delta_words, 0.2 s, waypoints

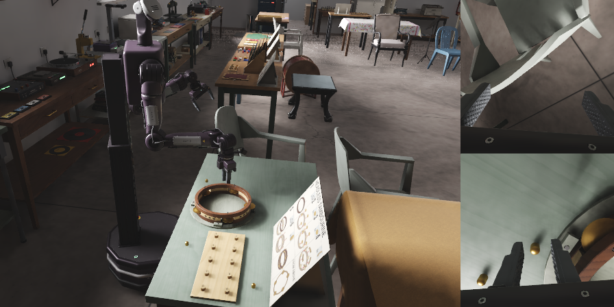R 13 928 1549, 0 100 0, 44 0 -90, 32. L -128 779 2234, 42 88 23, -68 47 -56, 110. Base. Camera 973, 2 45 89, 100 -3 0

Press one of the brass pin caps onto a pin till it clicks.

R left 1 down 19 near 3 tipaway 0 L right 0 B500500500
